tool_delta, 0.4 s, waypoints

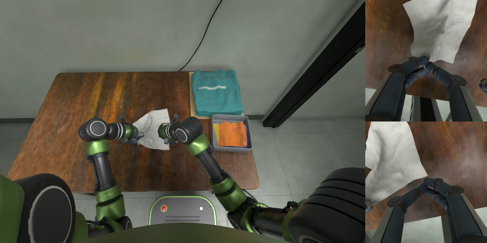R -60 712 315, -5 98 20, 96 10 -24, 0, tips 0 -5 145, 12 4 146, -12 4 147. L -218 712 315, 6 98 20, 96 -11 24, 0, tips 0 7 145, 12 -5 147, -12 -4 147. Base. Head 0 60. Camera 859, 0 87 50, 100 0 0

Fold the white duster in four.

R493502498500500500500t500502499i500498499m500499500 L493499499500500500500t500488494i500509496m500510495 B500500500 E501500
